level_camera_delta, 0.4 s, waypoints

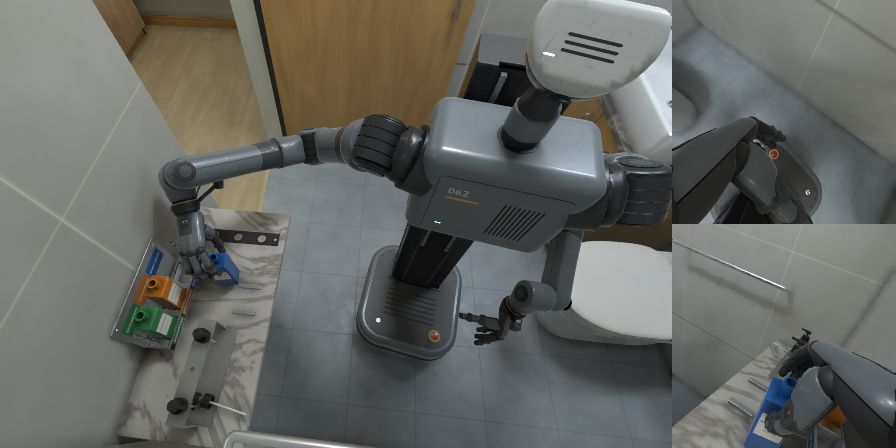R -310 776 330, 29 93 -23, -1 -24 -97, 54, tips 17 13 124, 27 83 125, 6 84 125, -16 85 121. L 387 1037 216, -76 64 11, -54 -72 43, 96, tips 17 13 122, 29 -106 123, 6 -107 125, -18 -107 121. Base. Camera 1700, -1 87 48, 100 2 0

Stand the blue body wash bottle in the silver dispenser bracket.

R500510500500500500474t500507500i499490500m500489500r501489500 L500500500 B500500500
